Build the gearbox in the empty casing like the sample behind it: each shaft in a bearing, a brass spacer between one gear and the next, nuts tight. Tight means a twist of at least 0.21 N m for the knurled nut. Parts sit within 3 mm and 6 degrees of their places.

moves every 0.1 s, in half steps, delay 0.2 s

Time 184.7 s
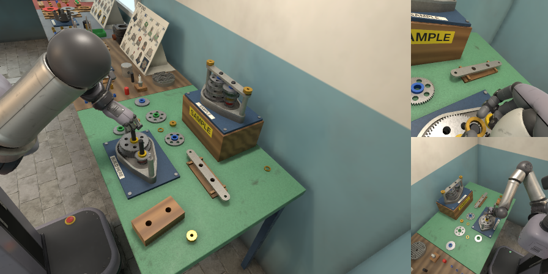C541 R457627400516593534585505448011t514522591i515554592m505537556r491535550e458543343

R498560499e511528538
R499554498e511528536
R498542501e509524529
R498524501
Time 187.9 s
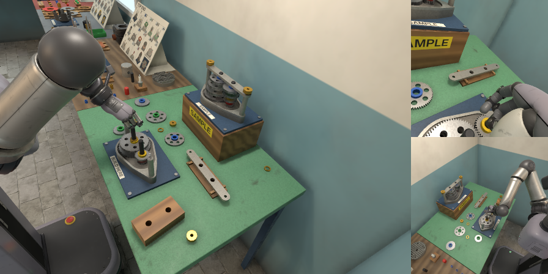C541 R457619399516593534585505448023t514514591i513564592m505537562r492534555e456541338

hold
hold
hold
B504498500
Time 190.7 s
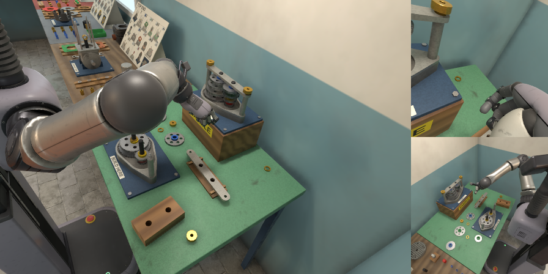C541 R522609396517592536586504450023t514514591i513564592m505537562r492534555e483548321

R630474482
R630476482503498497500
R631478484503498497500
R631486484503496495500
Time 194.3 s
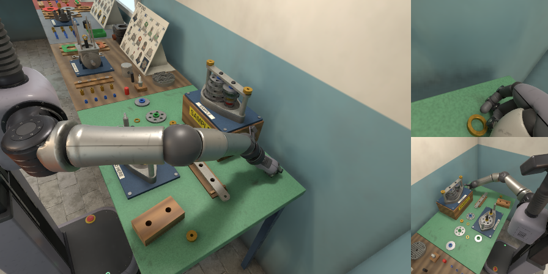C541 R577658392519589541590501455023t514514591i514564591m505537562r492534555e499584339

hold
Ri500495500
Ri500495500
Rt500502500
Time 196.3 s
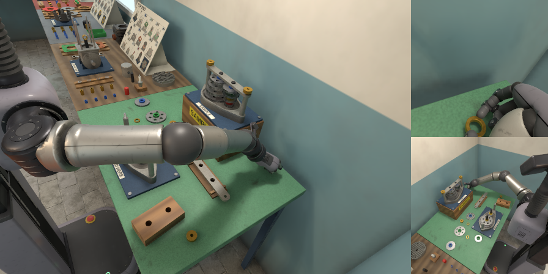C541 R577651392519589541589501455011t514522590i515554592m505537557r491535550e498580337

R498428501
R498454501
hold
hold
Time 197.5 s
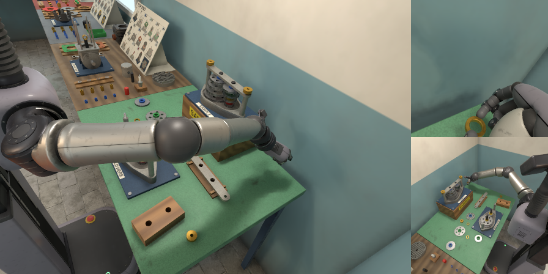C541 R581638387519589541590502455011t514522590i515554592m505537557r491535550e497574332

R512498478
hold
hold
hold
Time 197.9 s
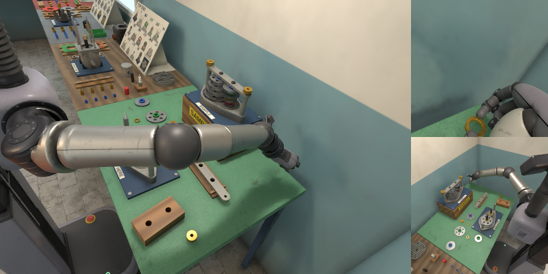C541 R584638382519589541590502455011t514522590i515554592m505537557r491535550e497576330

B499500500
B493504500
B481510500
B467516499
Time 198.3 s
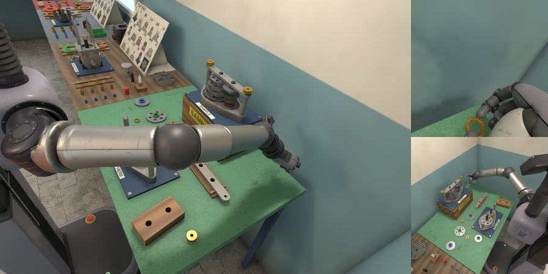C541 R584639382519589541590502455011t514522590i515554592m505537557r491535550e496575330

B455521499
R493492498 B448525499
B446527499
B448526499
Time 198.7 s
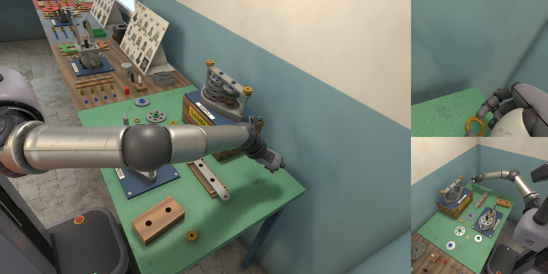C541 R564638379519589541589501455011t514522590i515554592m505537557r491535550e477575327

B454523499
B463518500
B476512500
B489505500
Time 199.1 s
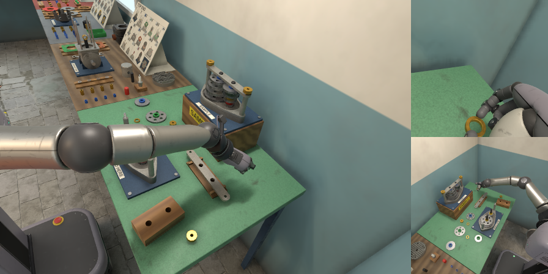C541 R542638376520589541589501455011t514522590i515554592m505537557r491535550e456576325

hold
hold
hold
hold
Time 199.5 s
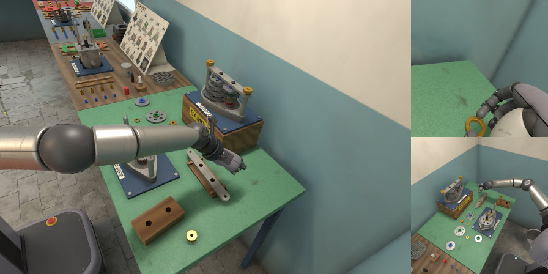C541 R540639375519589541589502455011t514522590i515554592m505537557r491535550e453576324

hold
hold
hold
R488478502
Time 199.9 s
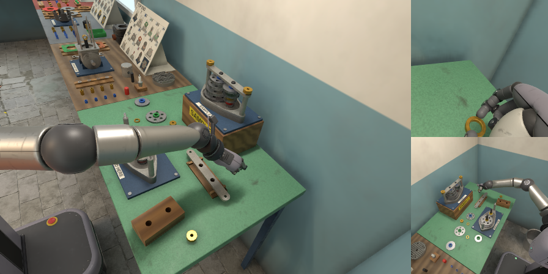C541 R540638375519589541589501455011t514522590i515554592m505537557r491535550e453576324

R473458502
R439448504500502500500
R406454505
R381462508500504500500
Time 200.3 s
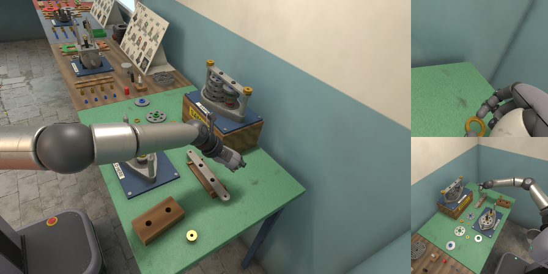C541 R536633376519589541589501455011t514522590i515554592m505537557r491535550e451572321

R371464509500504500500
R367466511500504500500i500496498
R365466509498504501500t500502500
R365468509498504501500i500495497m500500499r500500499
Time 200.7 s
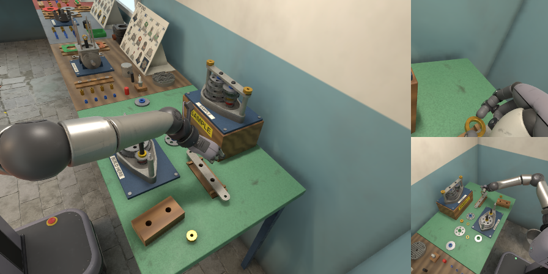C541 R516627377521589541588501453011t514522590i515554592m505537557r491535550e446564310

R365468509499504502500t500503499i501495497m500501498e476482463
R366468511501504502500t501504499i501494498e479484471
R367468509501504502500t501504498i501495498r500500499e480484477
R367468511m500500499
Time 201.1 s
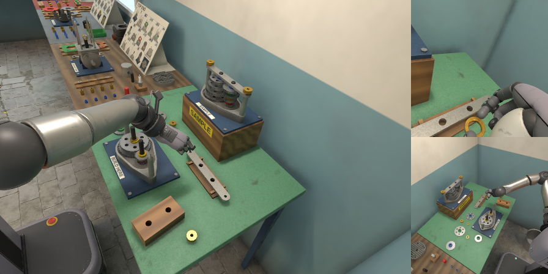C541 R494622378522589540587501451011t515521592i515554591m505537555r491535549e442560304

R367474509498504501500
R380486509
R395502506498504501500
R427520507
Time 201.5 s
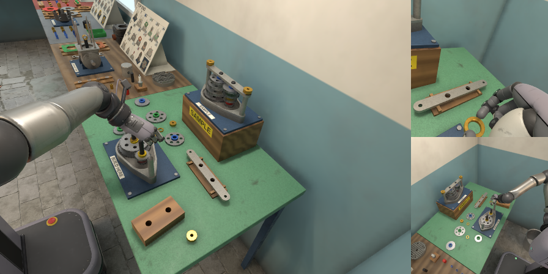C541 R472617380523589540586501449011t515521592i515553591m505537555r491535549e439556303

R456530505
R478526502t499504498
Rt499503498i501497499m500500501
R496504501501500502500r500500501
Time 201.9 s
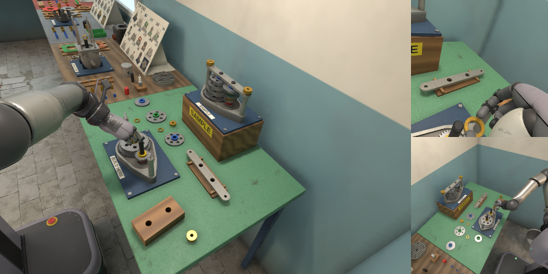C541 R462621380523589540585501448011t515521592i515553591m505537554r491535549e440554307

Ri500497499m500500502
Rr500500502
hold
hold
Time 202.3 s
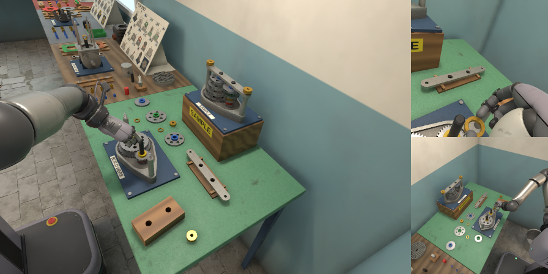C541 R462622380522589540585502448011t515522591i515554592m505537556r491535550e440554307

hold
R501500502
hold
hold
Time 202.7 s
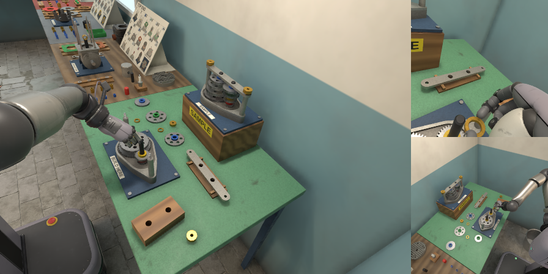C541 R462622380522589540585502448011t515522591i515554592m505537556r491535551e440554307

hold
R509500510
R520502517
R523508520498500499500
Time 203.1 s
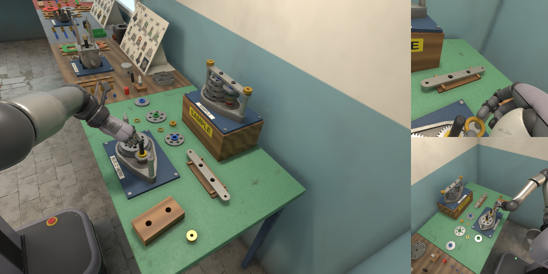C541 R463622381522589540585502448011t515522591i515554592m505537556r491535551e440554307

R520514517
R512518511
R506522505
R501530502
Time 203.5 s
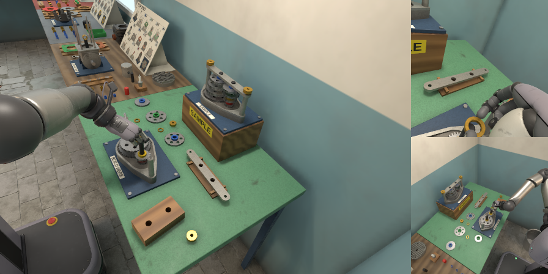C541 R466625384523589539585501448011t515522591i515554592m505537556r491535551e442554311

R498540501
R497552503
R499560502
R498556501
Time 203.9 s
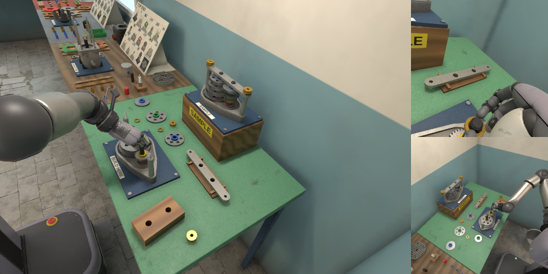C541 R466632384523589539585501448011t515522591i515554592m505537556r491535551e444556314

R498544501
Re510518505
R498510501
hold
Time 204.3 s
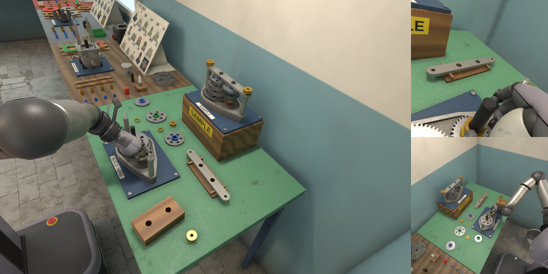C541 R466639384523589539585501448011t515522591i515554592m505537556r491535551e446560317

hold
hold
Rt499501499i500498499
Rt500499500i500499500
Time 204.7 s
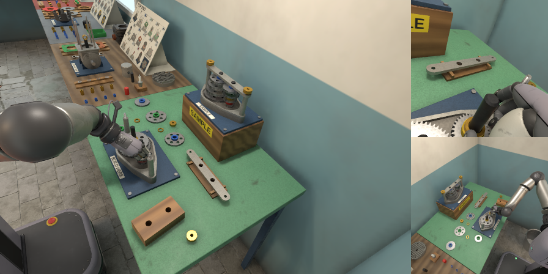C541 R466639384523589539585501448011t515522591i515554592m505537556r491535551e447560317

Rt500498500i500502500
Rt500497500i500503500
Rt499495500i499507500m500500501r500500501
Rt499493501i499509500m500499503r500499503
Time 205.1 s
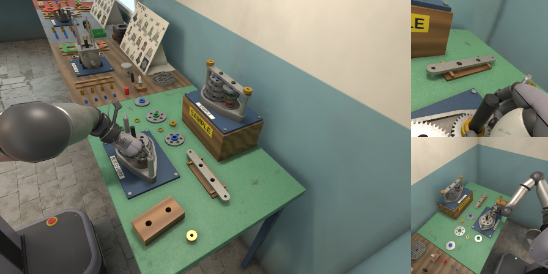C541 R466639384523589539585501448013t515520591i514555592m505537556r491535551e447561317

Rt499495500m500499504
Rm500499504r500499503
Rt500500499m500500503
Rr500500502
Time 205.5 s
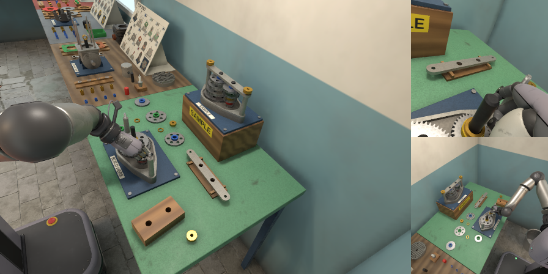C541 R466639384523589539585501448023t514514591i513564592m505536560r491534554e447560317

hold
hold
hold
hold
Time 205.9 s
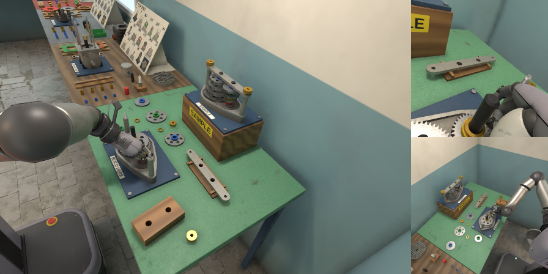C541 R466639384523589539585501448023t514515591i513564592m505536562r491534555e447560317

R498478501t500501500i500499500
R498452501
R498418501
R497394503
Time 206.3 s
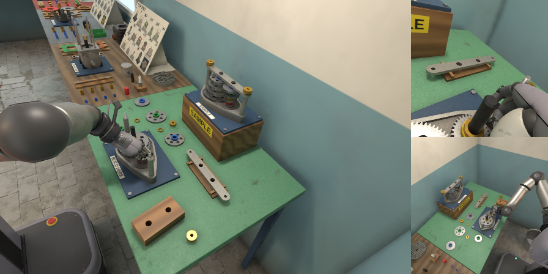C541 R467636384523589539585501448022t514515591i513564592m505537562r491534556e446559316

R491382511
R478382525500502500500
R459402550
R441424574500504500500
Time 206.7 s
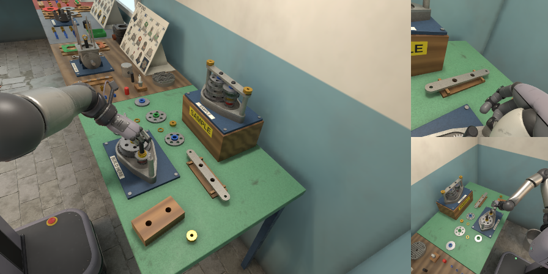C541 R465618385523589539585501448022t514515591i513564592m505537562r491534556e440552311

R427448591
R421460597500504500500
R419466599
R417470600500504500500e473474612
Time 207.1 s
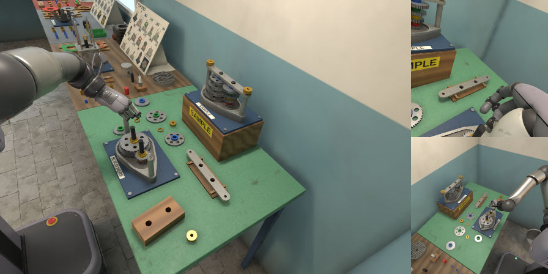C541 R453606400524589538584501446022t514515591i513564592m505537562r491534556e436542325

R417484600
R419502598500504500500
R426534589
R436564578501502502500
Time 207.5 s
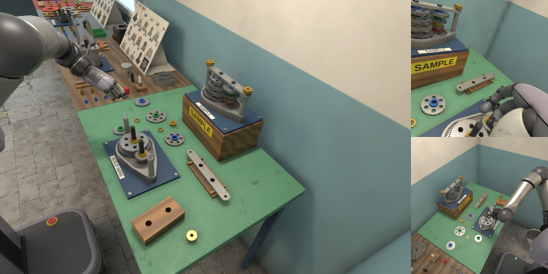C541 R441604415525589538583501444022t514515591i513564592m505537562r491534556e431539345

R454596556501502502500
R472614533502504501500
R488624514502504499500
R493626504
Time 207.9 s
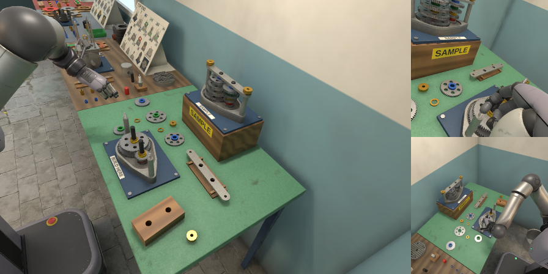C541 R432618426525589537582501442022t514515591i513564592m505537562r491534556e428544363

R496624501500502500500
R498616501
R498594501
R499568498
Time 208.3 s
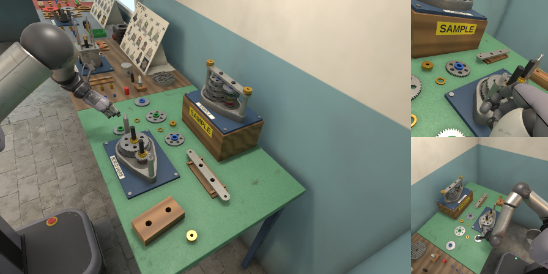C541 R432639426526589537581501441022t514515591i513564592m505537562r491534556e428554373

R498538499
hold
hold
hold
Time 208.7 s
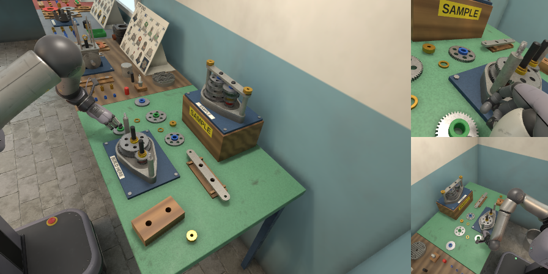C541 R432648426526589537581501441022t514515591i513564592m505537562r491534556e428560377

hold
R507512508
R513524517500502500500
R516538518
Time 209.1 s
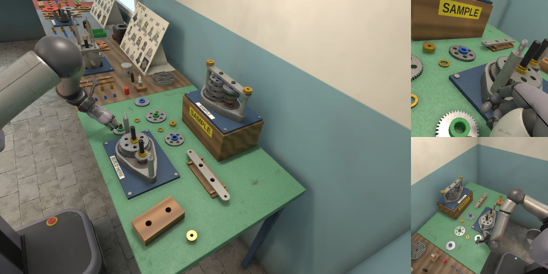C541 R432648426526589537581501441022t514515591i513564592m505537562r491534556e428560377

R513540515
R507536508
R503528503
R501516502
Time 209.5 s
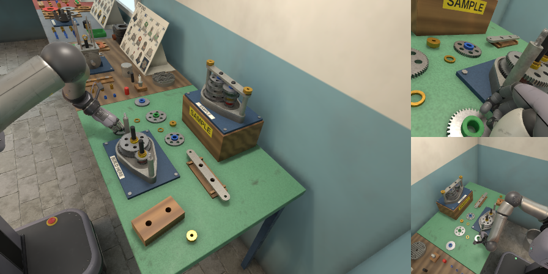C541 R434655429526589537580501440022t514515591i513564592m505537562r491534556e428565380

hold
hold
Rt500503500i500496500
Rt500504500
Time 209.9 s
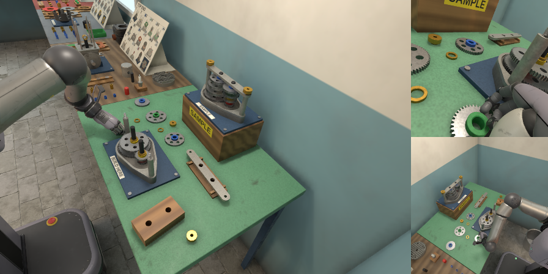C541 R435656429526589537580501440022t514515591i514563591m505537562r491534556e428566380

Ri500495501
Rt500503500i500496501
Rt500503500i500500501
hold
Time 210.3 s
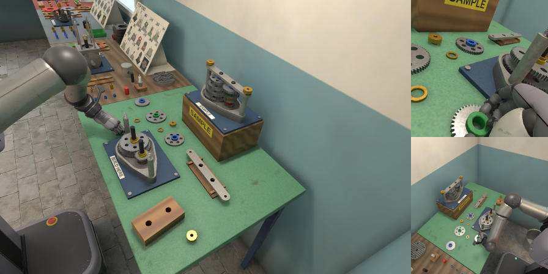C541 R435656429526589537580501440016t514519590i514559591m505537562r491534556e428566380

Rt500503500
Rt500503500
Rt500503500
Rt499501499i500497499
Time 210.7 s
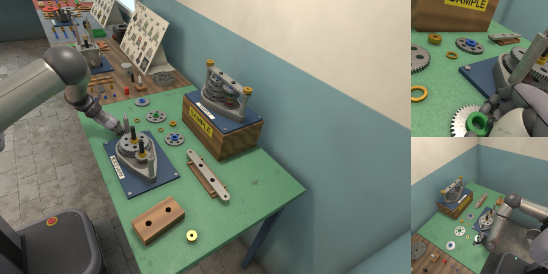C541 R435656429526589537580501440014t515522590i514559591m505537562r491534556e428566380

Rt500506497i501491497m500500498r500500498
Rt501512495i502486495m500500497
Rt501513495i502486495r500500497
R498496501t501514495m500500497
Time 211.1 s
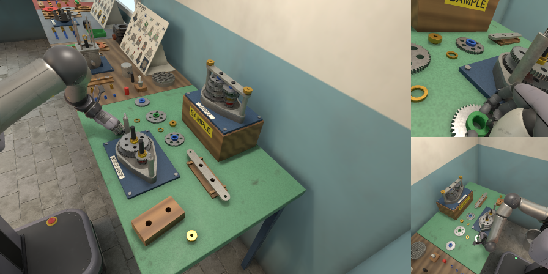C541 R435656429526589537580501440012t515522590i514558590m505537560r491534554e428566380

R498486501i503486494m500500497r500500498
R498472501r500500498
R498452501t501510496i502490496m500500497r500500498
R498430499t501506498i500494498r500500498
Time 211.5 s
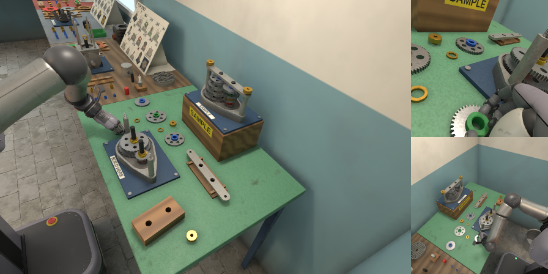C541 R435655429526589537580501440012t514522591i515557591m505537557r491534552e428565380

R498412499t501507497i500493497m500500498r500501498
R499412498t501508497i501491497m500500498r500501498
R500426500t501510496i501490496m500501498r500501498
R500454500t501512495i502489495r500501498
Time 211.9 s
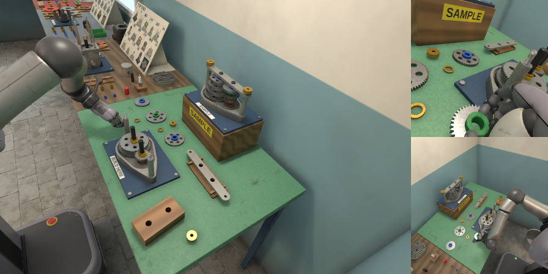C541 R434642429526589537580502440012t514522590i514558591m505537554r491535549e428557375

Rt501513495i502487494
Rt502515494i503486493
hold
Rt502516493i503485493
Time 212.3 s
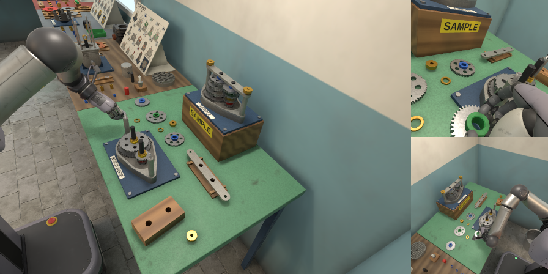C541 R435637429526589537580501440012t514522591i514557592m505538553r491536547e428554373

hold
R498486499
R498466499
R499436498500498500500
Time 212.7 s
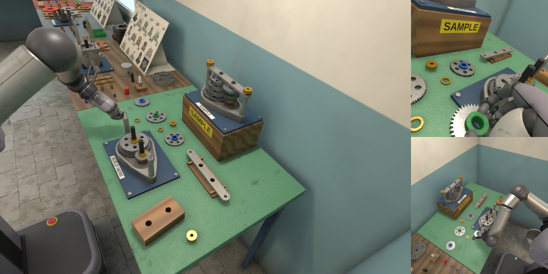C541 R435636429526589537580501440012t514523591i516558592m505538553r491536547e428554373

R503410495
R510394484502496499500
R520388469
R534402446500496500500
